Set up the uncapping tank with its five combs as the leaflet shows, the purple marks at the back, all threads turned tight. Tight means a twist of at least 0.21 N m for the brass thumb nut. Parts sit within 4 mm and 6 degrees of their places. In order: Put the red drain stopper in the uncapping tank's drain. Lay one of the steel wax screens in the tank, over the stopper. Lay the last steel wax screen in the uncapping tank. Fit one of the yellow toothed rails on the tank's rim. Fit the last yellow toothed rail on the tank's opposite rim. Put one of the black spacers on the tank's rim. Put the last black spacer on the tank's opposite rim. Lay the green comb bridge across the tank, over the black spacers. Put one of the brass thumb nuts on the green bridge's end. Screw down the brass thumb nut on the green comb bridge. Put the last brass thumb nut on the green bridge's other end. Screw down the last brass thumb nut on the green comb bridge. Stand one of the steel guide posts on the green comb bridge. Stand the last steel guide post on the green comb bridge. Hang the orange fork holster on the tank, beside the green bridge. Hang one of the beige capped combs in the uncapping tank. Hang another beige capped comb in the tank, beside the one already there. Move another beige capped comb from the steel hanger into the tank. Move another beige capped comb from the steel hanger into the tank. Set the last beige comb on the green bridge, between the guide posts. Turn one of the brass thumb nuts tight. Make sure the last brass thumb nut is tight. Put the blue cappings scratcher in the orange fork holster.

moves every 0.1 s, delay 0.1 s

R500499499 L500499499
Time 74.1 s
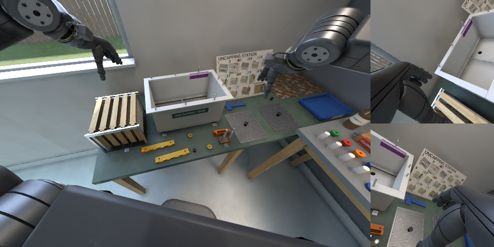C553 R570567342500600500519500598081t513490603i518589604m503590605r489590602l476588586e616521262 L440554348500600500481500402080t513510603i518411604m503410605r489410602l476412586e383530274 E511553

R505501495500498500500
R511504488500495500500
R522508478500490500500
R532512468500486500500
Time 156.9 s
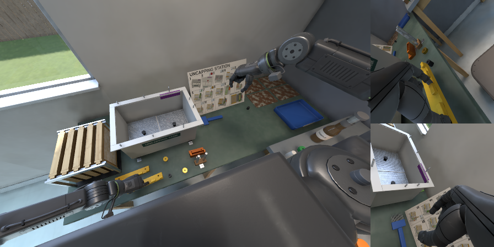C558 R555587350500600500418500558021t513516605i513563605m505536562r492534555l482533550e622548281 L447662268496599509408500460040t513496604i513424605m505462553r492465548l482466543e378574223 E481557

L485447521
L484443522500499500500
L484441523
L484441523
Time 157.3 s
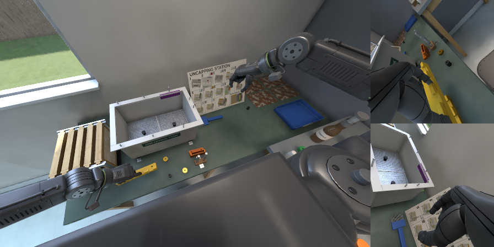C558 R555587350500600500418500558021t513516605i513563605m505536562r492534555l482533550e622548281 L441642276496599510409500459040t513496604i513424605m505462553r491465547l482465542e375560221 E481557

L484441523
L484441523
L484441524e498480494
L484440524e500482498
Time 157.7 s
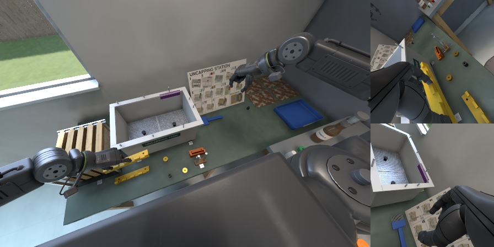C558 R555587350500600500418500558021t513516605i513563605m505536562r492534555l482533550e622548281 L436621284496599509409500459040t513496604i513424605m505462553r491465547l482465542e374552217 E481557

L484440524e500484500
L484441523e500483502
L485440521
L487439518
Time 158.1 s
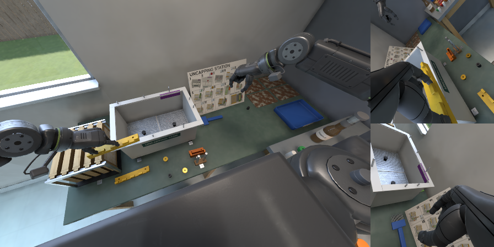C558 R555587350500600500418500558021t513516605i513563605m505536562r492534555l482533550e622548281 L430600293496599510409500459040t513496604i513424605m505462553r491465547l482465542e374546217 E481557

L494437509
L500437500
L507443495500497500500
L512453496500492500500
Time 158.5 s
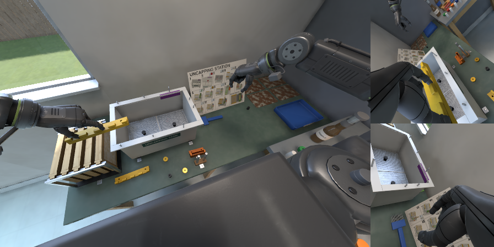C558 R555587350500600500418500558021t513516605i513563605m505536562r492534555l482533550e622548281 L429578295496599510409500459040t513496604i513424605m505462553r491465547l482465542e375541218 E481557

L515471503500486501500
L515487510500481501500e502485511
L514498512500478501500
L513502511500477501500
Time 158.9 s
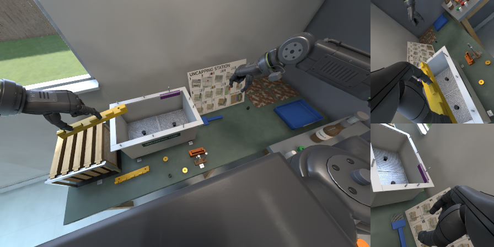C558 R555587350500600500418500558021t513516605i513563605m505536562r492534555l482533550e622548281 L434571297492599508420498441040t513496604i513424605m505462553r491465547l482465542e375536222 E481557

L511503509500477501500
L510504507500478501500
L509504506500478501500
L509504506500478501500
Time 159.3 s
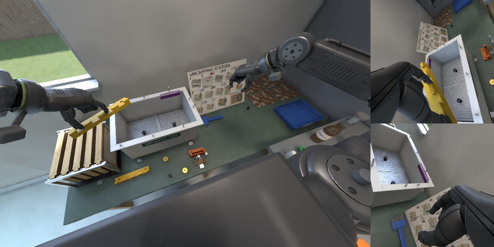C558 R555587350500600500418500558021t513516605i513563605m505536562r492534555l482533550e622548281 L438572300489599504439497421040t513496604i513424605m505462553r491465547l482465542e376532227 E481557

L509504506500477501500
L509504506500477501500
L509504506500477501500e509484523
L509504506500477501500e511483525
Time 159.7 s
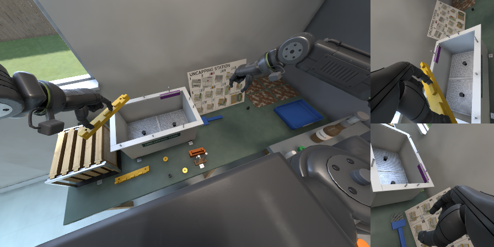C558 R555587350500600500418500558021t513516605i513563605m505536562r492534555l482533550e622548281 L441574303487599500464495407040t513496604i513424605m505462553r491465547l482465542e379528234 E481557

L508504506500477501500e513483526
L509504506500477501500e515483528
L509504506500478501500e519477527
L509503506500478501500e524469525
